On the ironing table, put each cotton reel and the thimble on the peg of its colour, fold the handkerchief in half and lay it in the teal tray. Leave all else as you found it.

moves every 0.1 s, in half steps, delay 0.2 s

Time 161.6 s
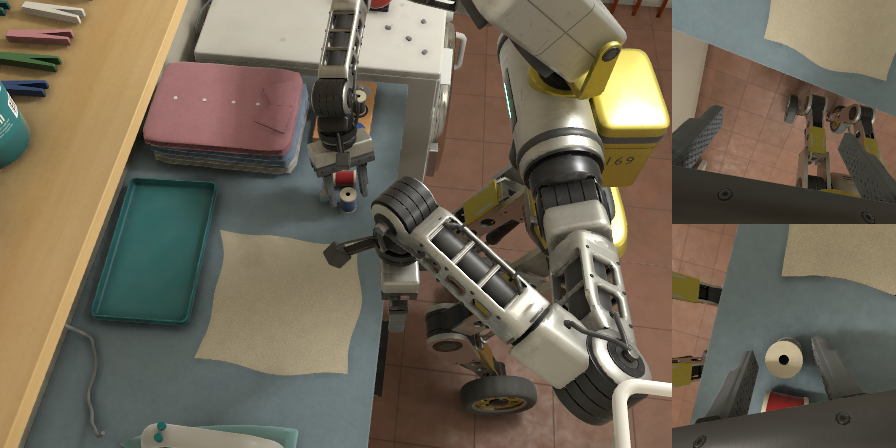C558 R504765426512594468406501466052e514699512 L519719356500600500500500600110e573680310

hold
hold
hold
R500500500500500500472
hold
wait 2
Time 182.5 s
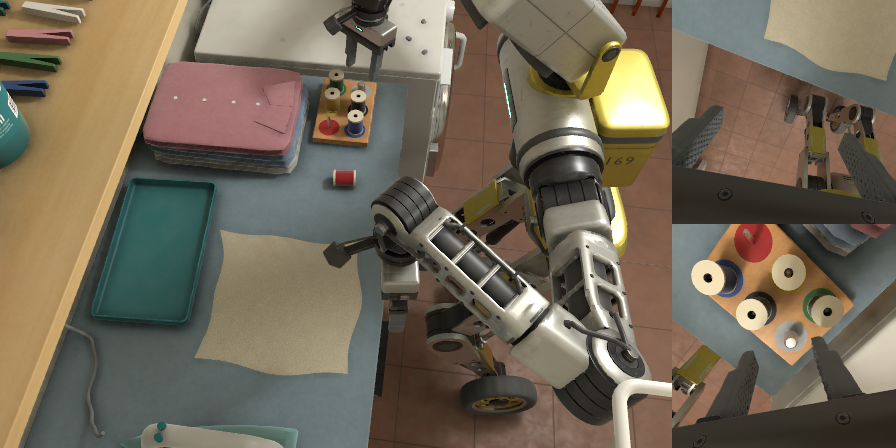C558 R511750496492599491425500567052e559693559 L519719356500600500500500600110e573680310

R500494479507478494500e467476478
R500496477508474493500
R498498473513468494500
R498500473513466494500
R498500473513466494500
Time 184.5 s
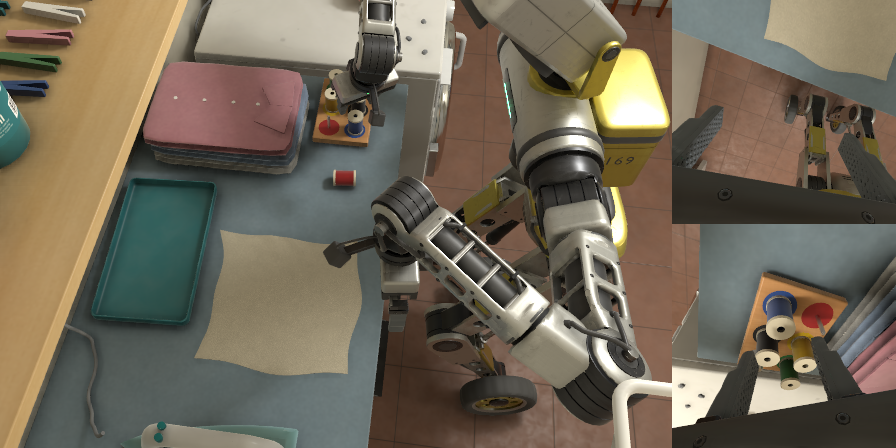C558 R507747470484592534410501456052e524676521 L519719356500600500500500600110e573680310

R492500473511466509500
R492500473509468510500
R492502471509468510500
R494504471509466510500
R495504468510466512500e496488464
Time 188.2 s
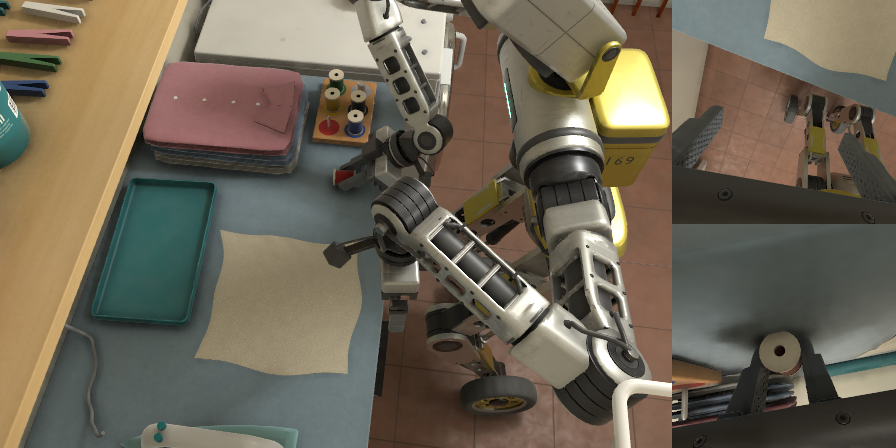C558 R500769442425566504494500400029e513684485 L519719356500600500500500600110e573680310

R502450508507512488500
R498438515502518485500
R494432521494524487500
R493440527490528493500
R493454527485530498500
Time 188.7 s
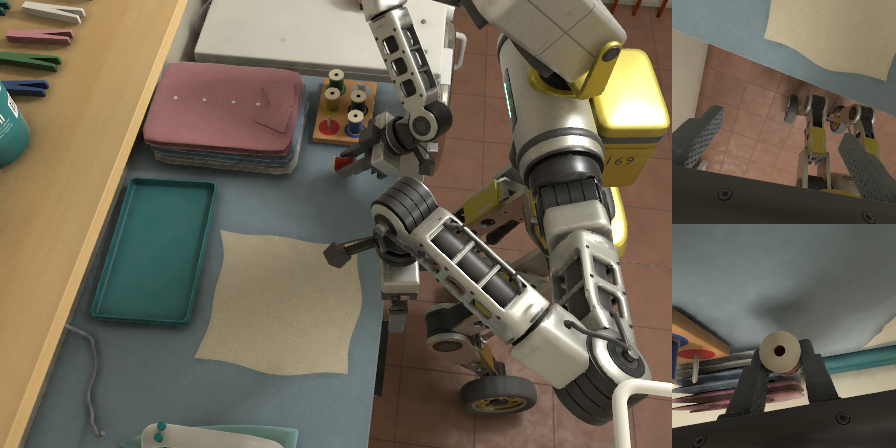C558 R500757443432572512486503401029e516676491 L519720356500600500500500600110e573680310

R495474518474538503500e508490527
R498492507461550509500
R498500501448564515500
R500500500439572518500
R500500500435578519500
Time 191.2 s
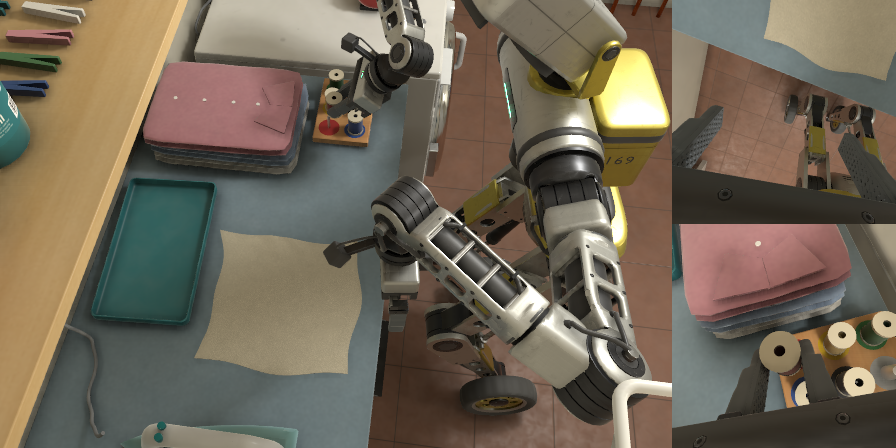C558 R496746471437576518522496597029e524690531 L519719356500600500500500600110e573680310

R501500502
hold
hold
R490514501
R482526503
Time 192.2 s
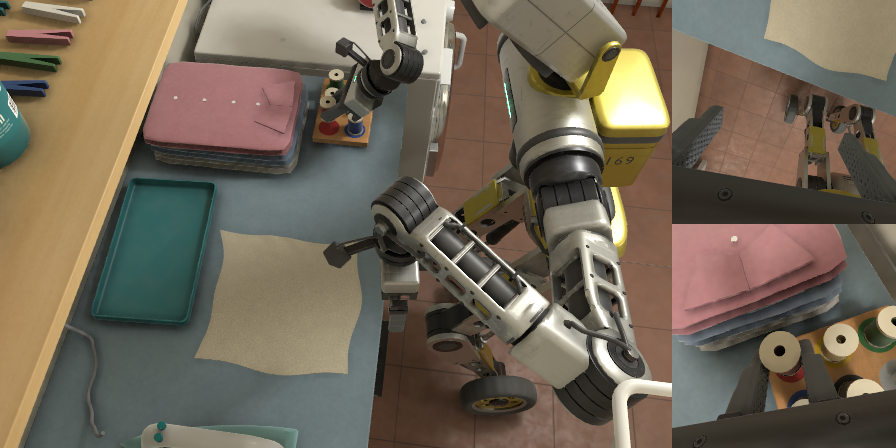C558 R493755473437576518527500596029e525694533 L519719356500600500500500600110e573680310

R500532500
R500518500
hold
hold
R500500500500500500512
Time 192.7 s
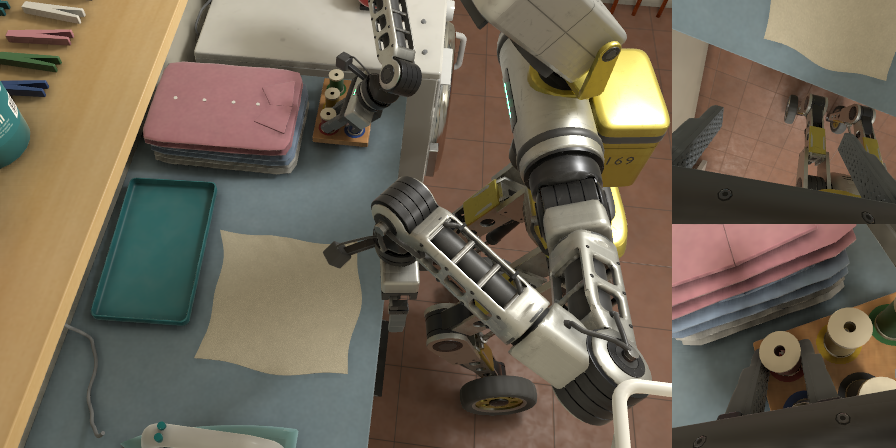C558 R493763473437575518527500596029e523700532 L519719356500600500500500600110e573680310

hold
hold
hold
R500496500
R500482500
R500462500
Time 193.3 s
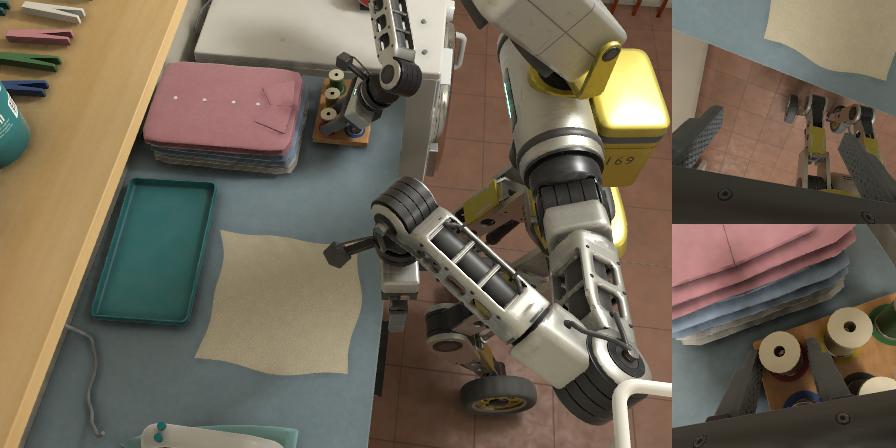C558 R493763473437575518527500596041e523700532 L519719356500600500500500600110e573680310

R499444498499496498500e512462513
R497434497499492496500e519454515
R491440490499484496500
R485454484498478494500
R476466476498474492500
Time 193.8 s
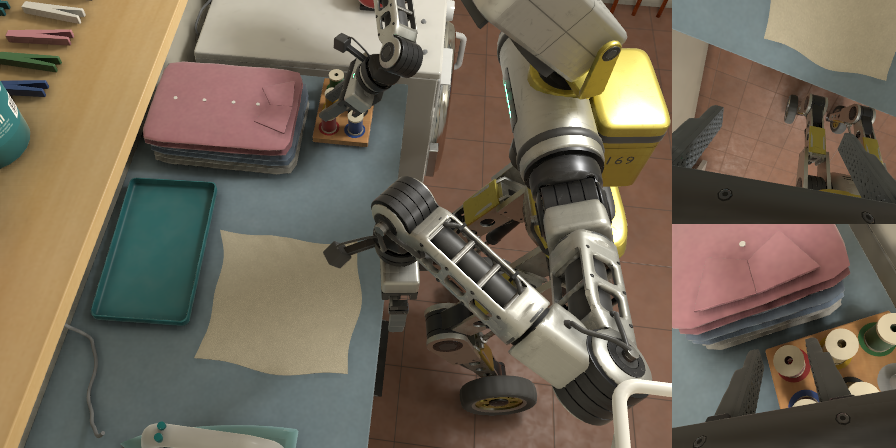C558 R492750473437577515523500597041e526693535 L519720356500600500500500600110e572680310

R472476469498472492500
R469484465499470490500
R466490462501466489500
R467492460501464489500
R469496459501464489500
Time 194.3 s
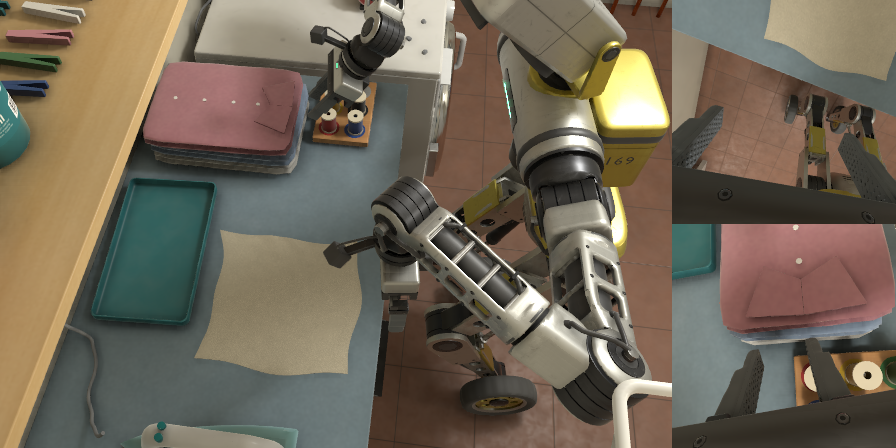C558 R485742465442582498497500600041e529689537 L519719356500600500500500600110e573680310

R474496460502466491500e487498485
R476496459502466491500e486494481
R480496460504464491500
R484496459504464491500
R490494457504464491500
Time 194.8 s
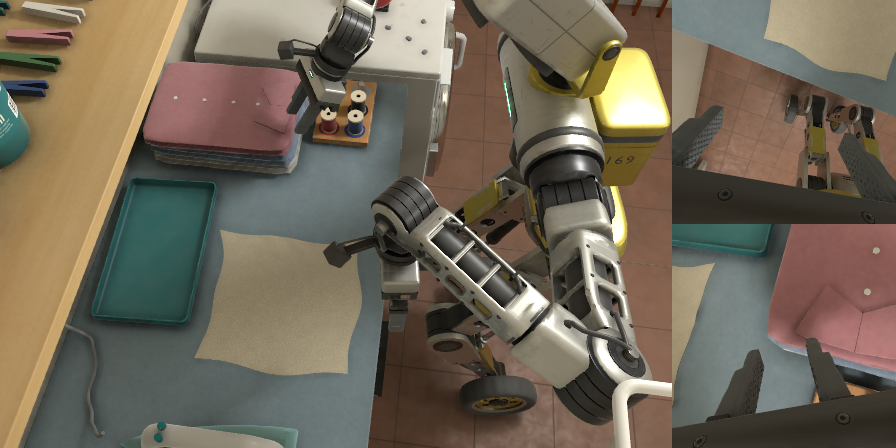C558 R478741454454587482465500594041e526688533 L519719356500600500500500600110e572680310

R493494456506464492500
R495494456506464492500
R497496455506466492500
R499496454506466492500
R501498454508464493500
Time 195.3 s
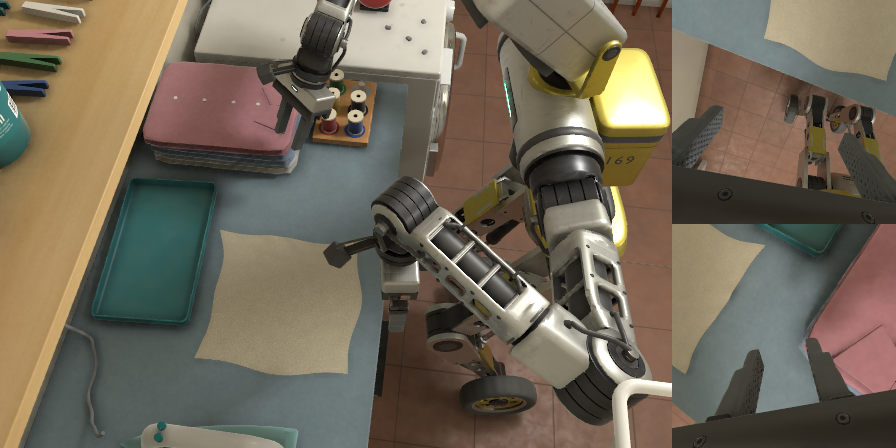C558 R475740442469591473436501577041e520689525 L519719356500600500500500600110e573680310

R501498454508464493500
R501498454508466493500
R501498454509466495500
R501498452509464495500
R501498448509464495500
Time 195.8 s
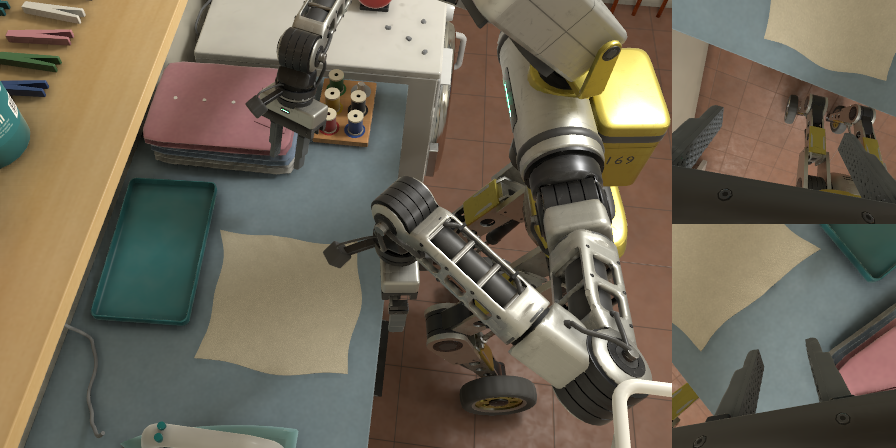C558 R476739430485595473414501552041e515690511 L519719356500600500500500600110e573680310

R501498446510466497500
R501498448508470500500
R501498452506474498500
R500498463506482498500
R498498473504488499500
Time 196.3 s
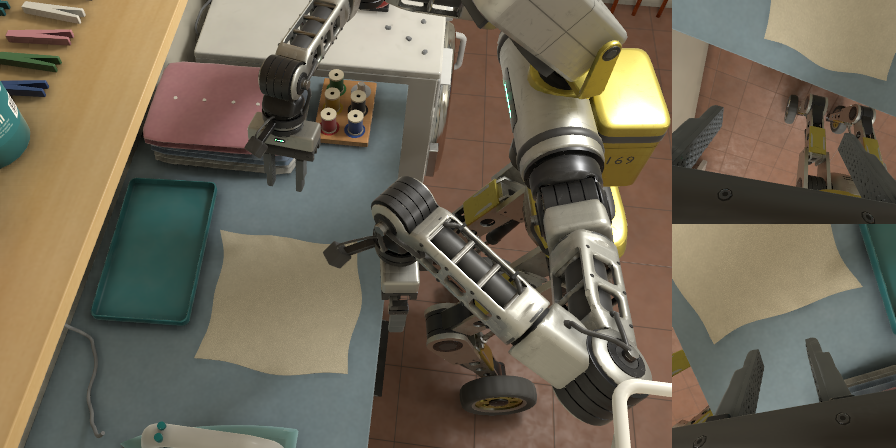C558 R476738416495597478403501523041e512690493 L519719356500600500500500600110e572680310

R500498485
R501500496501498502500
hold
hold
hold
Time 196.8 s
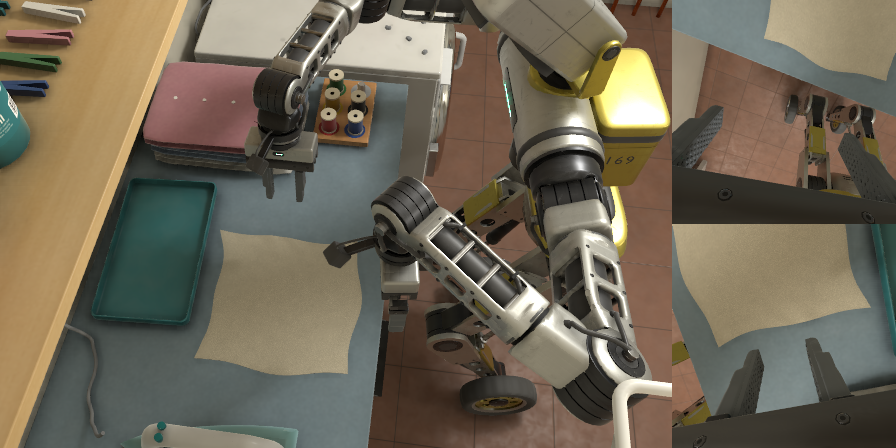C558 R476738411498598480401500515041e512690484 L519719356500600500500500600110e572680310

hold
R498500501
hold
hold
R501500502
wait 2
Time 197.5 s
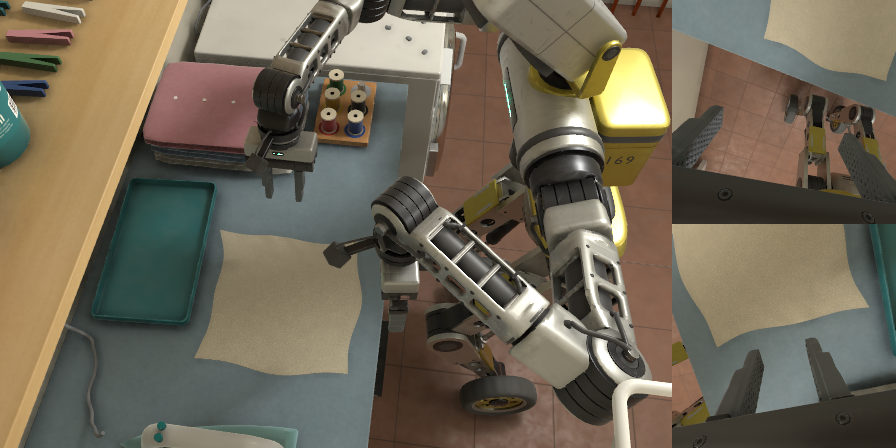C558 R476738411497598480401500515041e512690485 L519719356500600500500500600110e573680310

B501500503
B504500512
B507500520
B506500517
hold
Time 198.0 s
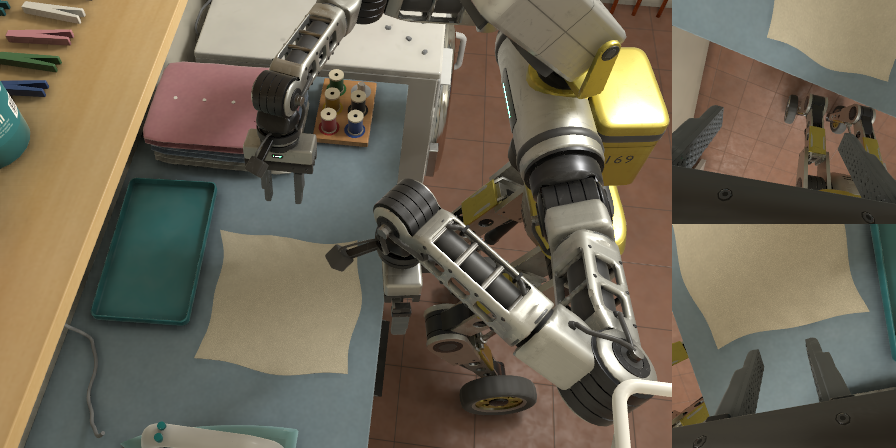C558 R475738408498598480401500513041e510690484 L520719354500600500498500600110e574680309

hold
hold
hold
hold
hold
L496500499501500502500
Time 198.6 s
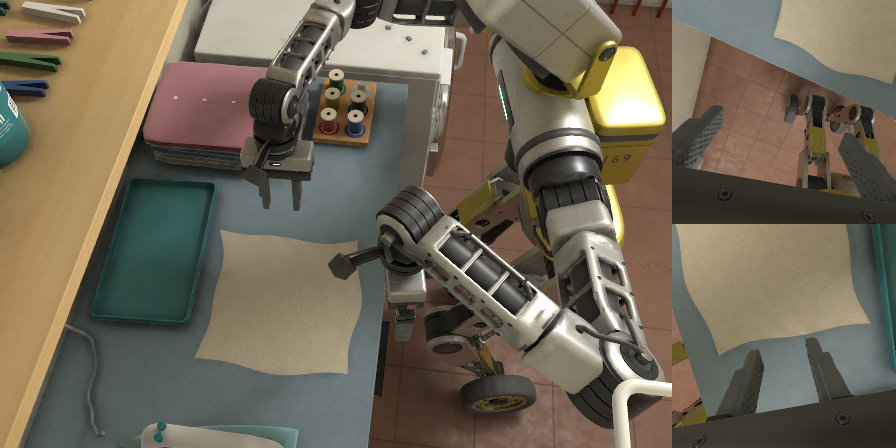C558 R475738406498598480401500511041e508690481 L521719353500600500495500600110e576680309

L489502497501500504500
L483502492502500508500
L476504490503500512500e510504497
L469504486504502515500e512502499
L460502483504502520500e512502499
L454502478502502522500e510508497
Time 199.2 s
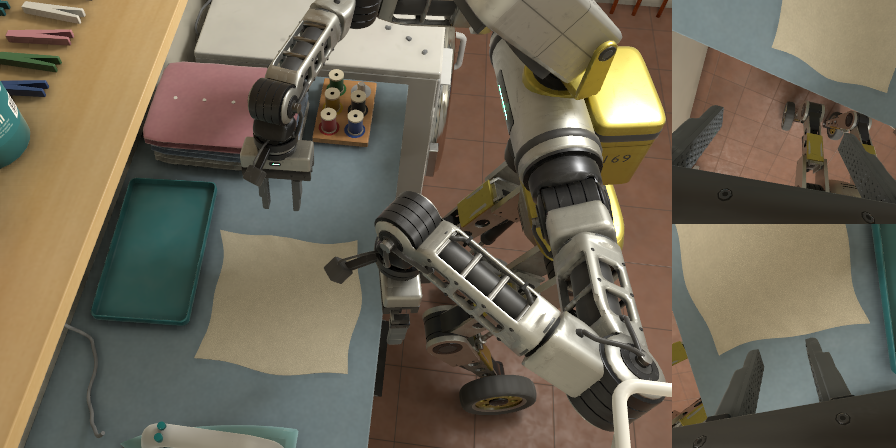C558 R475738406498598480401500511041e507690481 L517720351495600502496498600110e577681308

L448502473502502527500e513510496
L443502469500504529500e515516494
L439498462499504532500e515518494
L435498454497506534500e515520494
L431494449492508538500e517516495
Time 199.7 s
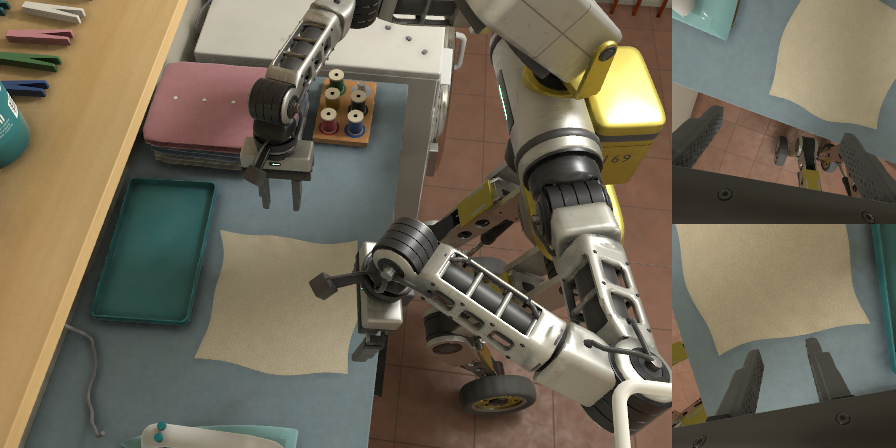C558 R475738406498598480401500511041e507690481 L504721345473596504499495600110e580683307

L429492443488508539500e515522494
L430490439485510542500e515526494
L432488437481512541500e517526493
L435484435475514543500e511528495
L438484437471516542500e511530495
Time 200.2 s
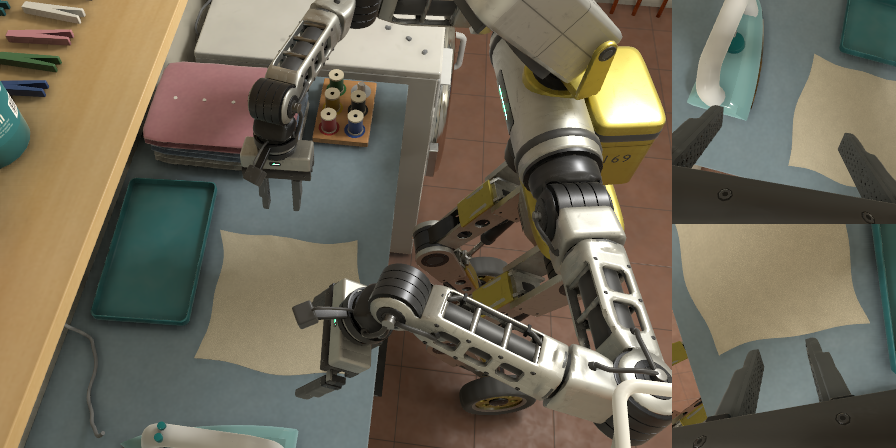C558 R475738406498598480401500511041e507690481 L486719331442581501507504600110e584689306

L441484440466518541500e503534495
L443484446462518540500e503534495
L447484455455520540500e499530496
L451486466451524539500e497528497
L455486480449526538500e493528496
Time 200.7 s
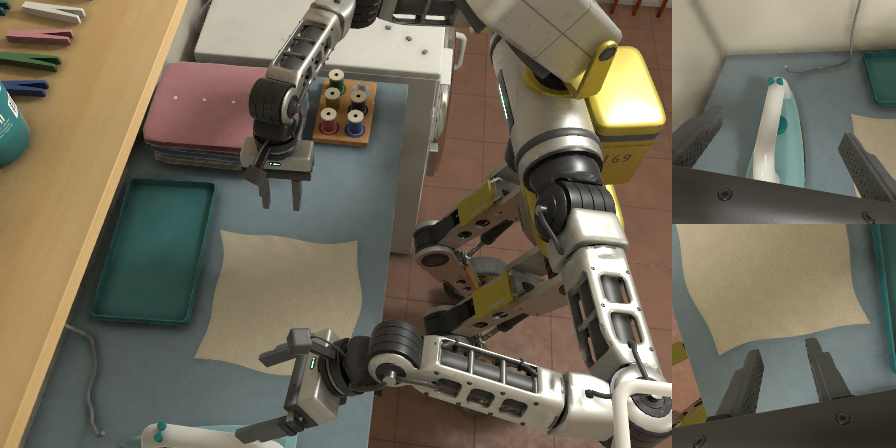C558 R475738406498598480401500511041e507690481 L469715314415553494515536592110e586697304

L461490495446528535500e489528499
L464492513441530534500e485530500
Re502498499 L467494528437532535500e479530500
L465494546432536539500e471530500
L462488569425540543500e457530504
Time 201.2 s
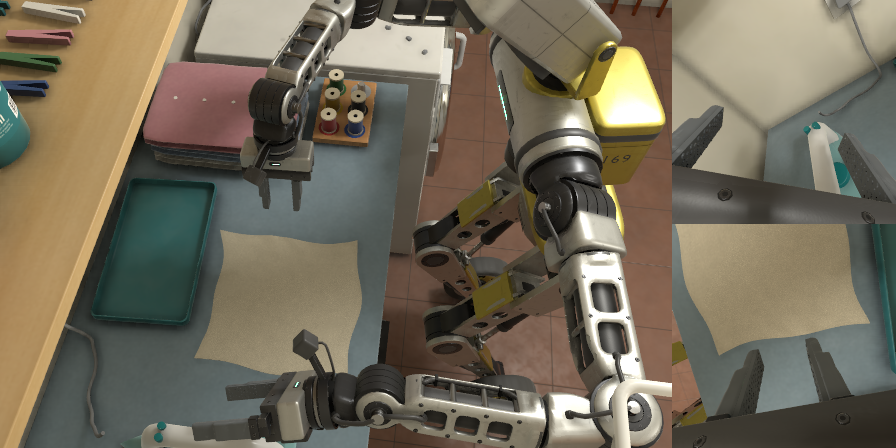C558 R475738406498598480401500511041e507690481 L457712311402518500515580558110e583705304

L463496588421542544500e450526506
L471502606419546542500e445522510
L478508619417548543500e441516513
L491522626416550541500e440506515
L501534625416552539500e434492517
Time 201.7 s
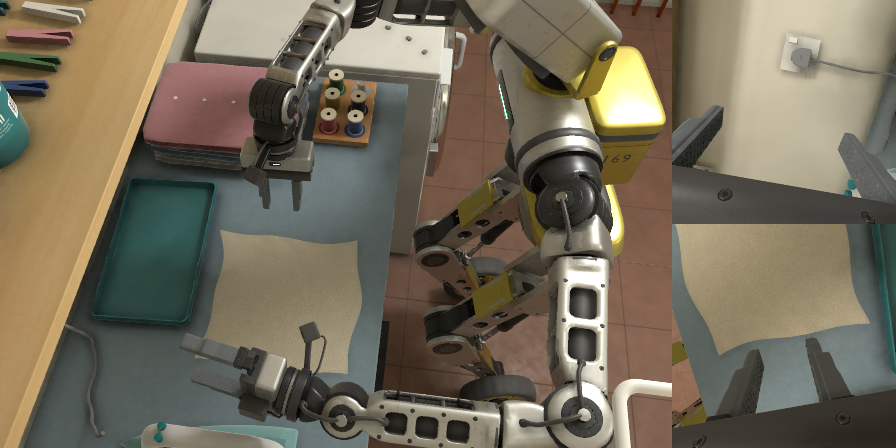C558 R475738406498598480401500511041e508690481 L448711330407491535488599491110e572712306

L511544616417554537500e441484519
L519554601418556534500e444478521
L527564580419558530500e446470522
L531566556422558527500e450466523
Re500500500 L532564530425556522500e455460524
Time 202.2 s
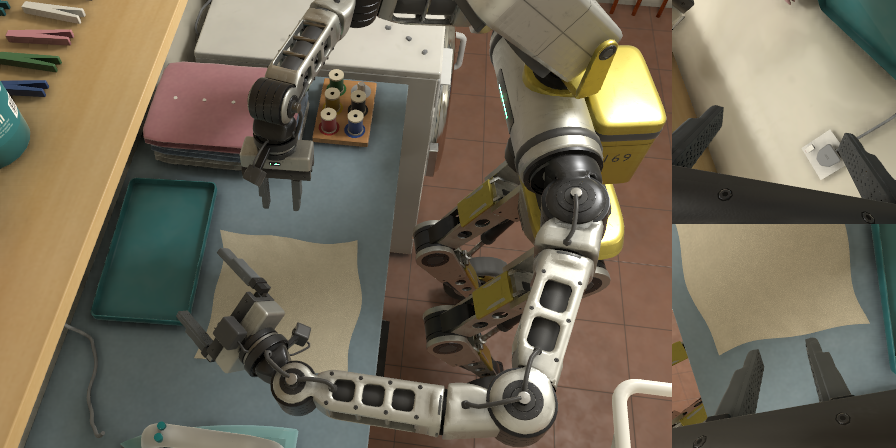C558 R475738406498598480401500511041e507690481 L449720362437508578439557445110e555710311

L533564507428552517500e459456524
L530556483431550514500e467454524
L527544465434546509500e472452525
L525532451437540506500e477458521
L523520441442536502500e481462520
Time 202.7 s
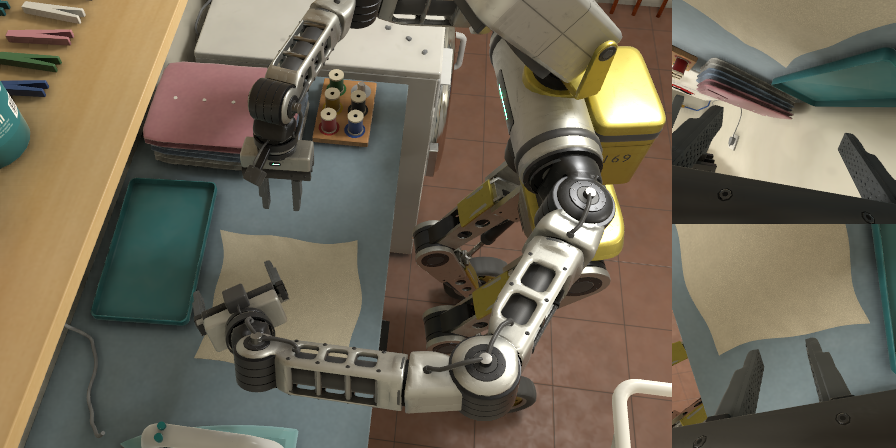C558 R475738406498598480401500511041e507690481 L458737368474556579407506465110e543699317

L520510434448530499500e483462520
L518500434453526497500e489458520
L517494437459522495500e490464517
L513488444465516494500e492472517
L511486451471512494500e494476514
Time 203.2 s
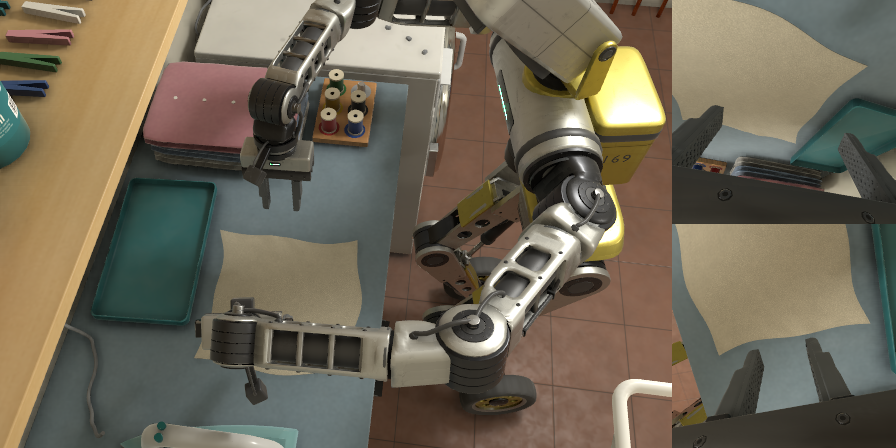C558 R475738406498598480401500511041e508690481 L464742352493589545400494497110e539688322

L509486460478510496500
L508488471482508497500
L505492482489504497500
L502496491
hold
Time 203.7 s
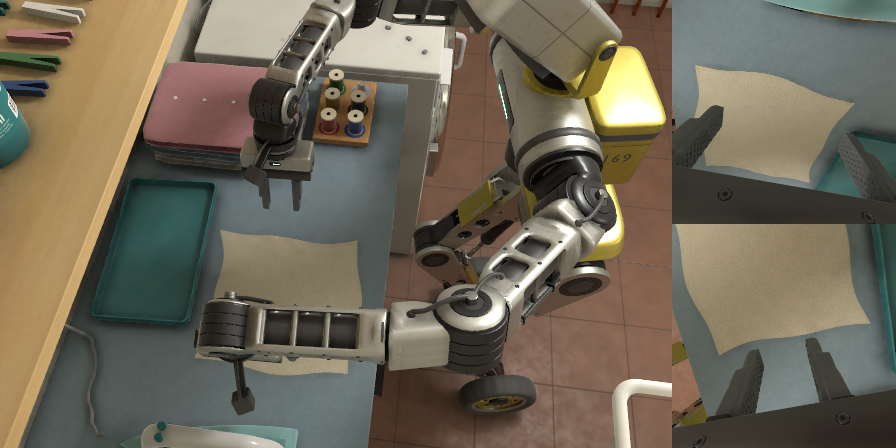C558 R475738406498598480401500511041e507690481 L467739340502598522401499510110e538682325

hold
hold
R502518499 L504518505496500501460
R503538497 L507538510492500502460e507516488
R507558496500498500500 L511560516488498501460e506522486
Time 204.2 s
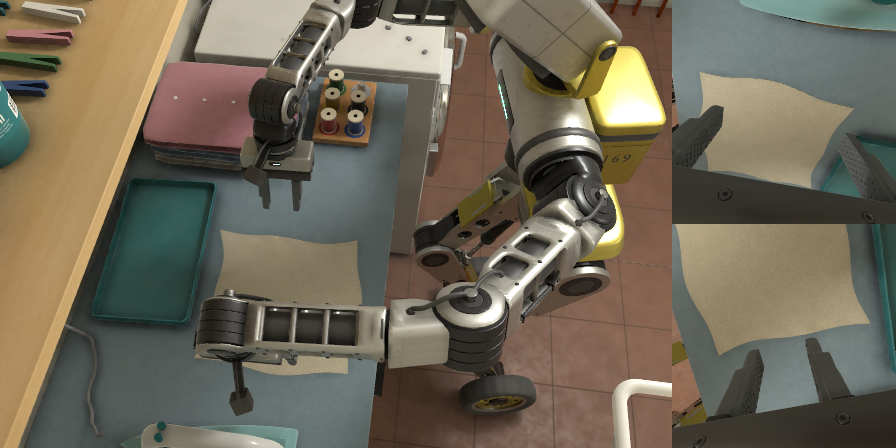C558 R475738406498598480401500511041e507690481 L467738339502598520401500511108e538682326

R508572493 L514574521485498500472e504530486
R509586495500498500500 L519586524484498501500
R511590495 L519590524482498503500
R509580495 L516580518486500502500
R507564496 L510564514490500501500e492528500
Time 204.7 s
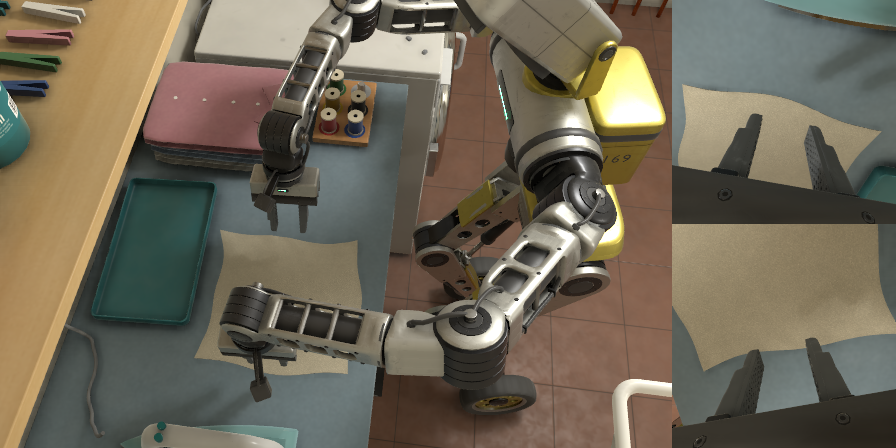C558 R477757404498598480400500509041e506698481 L471758344501600507400500509042e539688323

R503544497 L507546508e492526500
R500530500 L503530503e496518499
R500514500 L500514500
R500504500
hold
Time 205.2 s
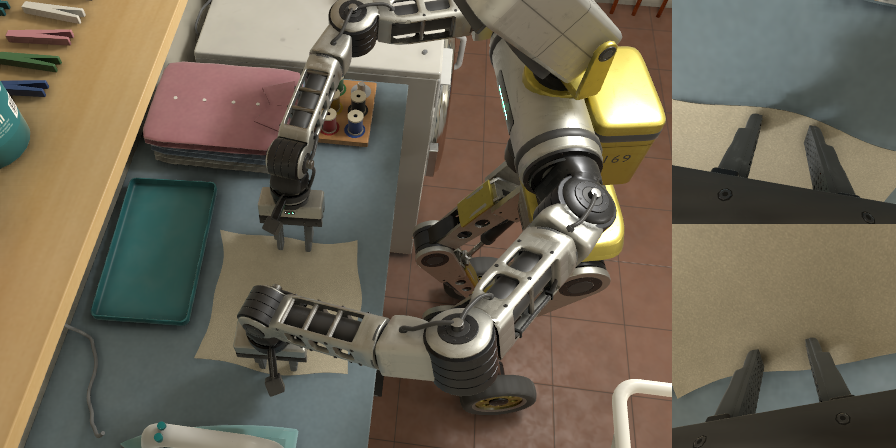C558 R478771404498598480400500509041e506706481 L473771346500600500400500509042e537694323

hold
R500486500 L500488500
R500468500 L500468500
R498444501 L500446500
R500430500 L500430500
R500418500 L500416500
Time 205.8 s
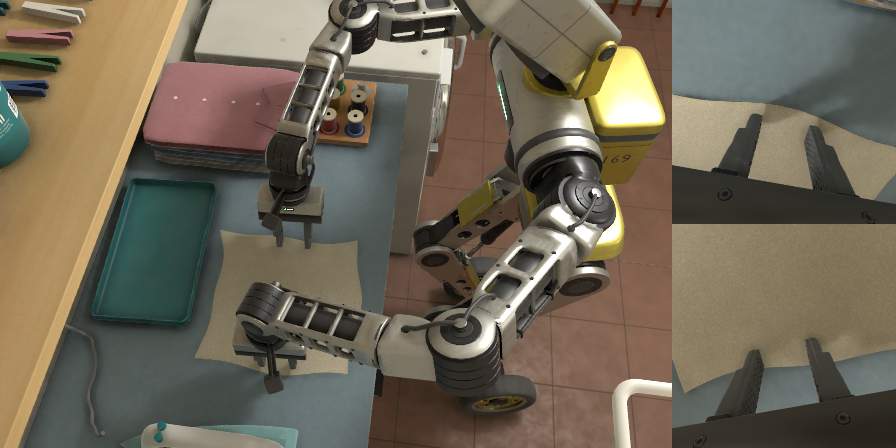C558 R478766404498598480400500509041e506705481 L473767346500600500400500509042e538693322

R500412500 L500412500
R500418500 L500418500
R500432500 L500432500e504470507
R500452500 L498452501
R500468500 L500468500
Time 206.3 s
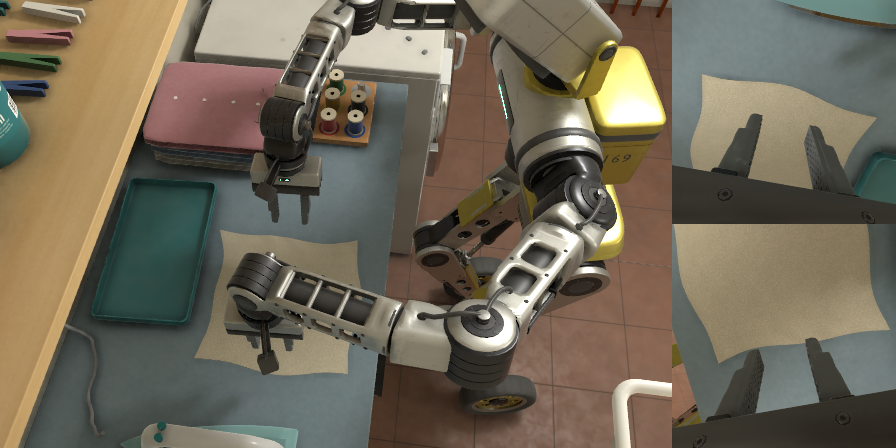C558 R478744404498598480400500509041e507694481 L473745346500600500400500509042e541686322

R499484498 L500484500
hold
hold
hold
hold
hold
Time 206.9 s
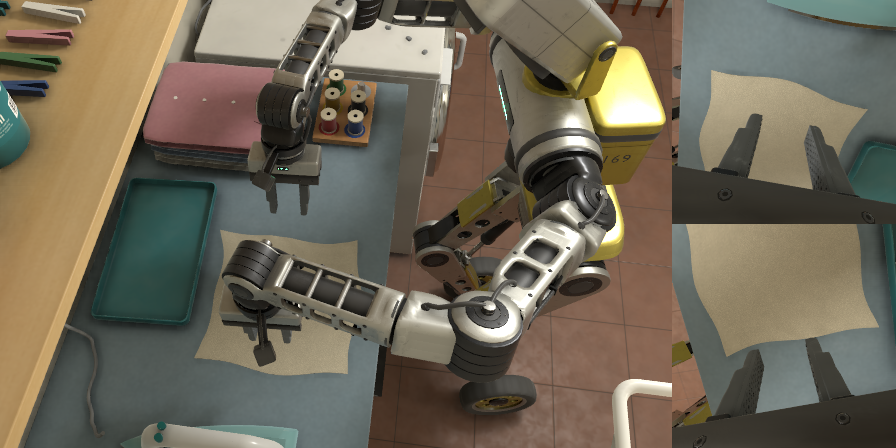C558 R478738404498598480400500509041e508690480 L473739346500600500400500509042e541682323

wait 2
R500518500 L500518500
R500538500 L500538500
R500560500 L499560498
R502572499 L499574498
R502586499 L500586500
R502590499 L500590500
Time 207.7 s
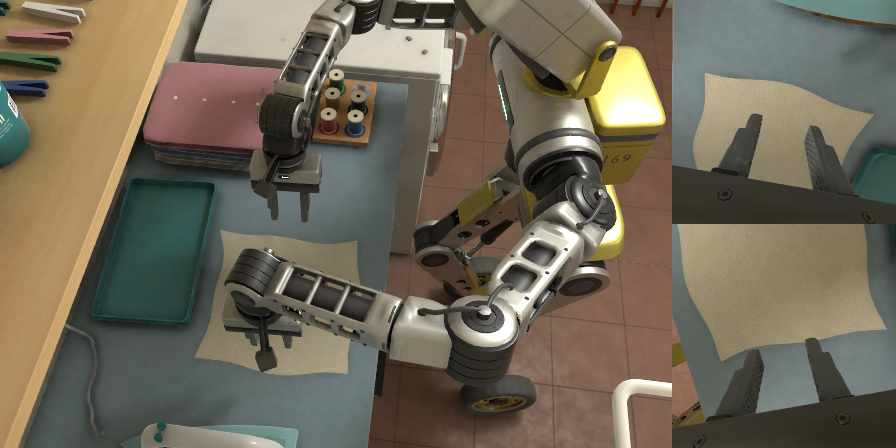C558 R478746404498598480400500509041e507694481 L473746346500600500400500509042e540685322

R502580501 L500578500e488522503
R501562502 L500562500
R500542500 L501542502
R500528500 L502530499
R500514500
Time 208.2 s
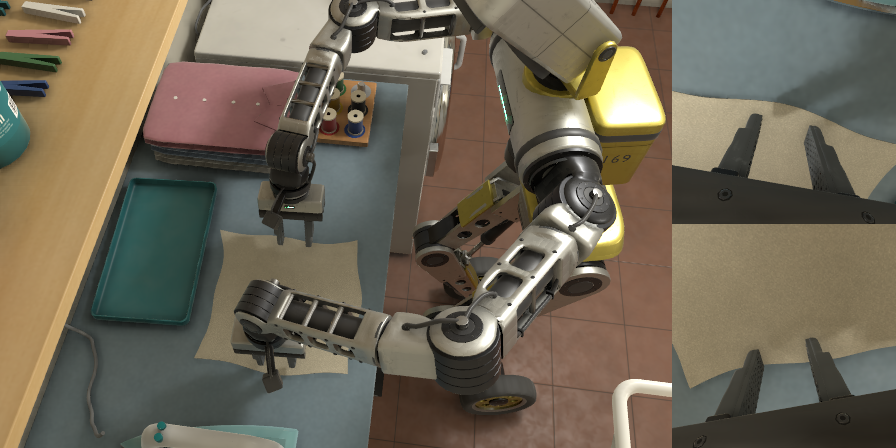C558 R478767404498598480400500509041e506705481 L473767346500600500400500509042e538692322

R500504500 L500504500
R500504500
hold
R500502500 L500500500
R500488500 L500488500
R500470500 L500470500
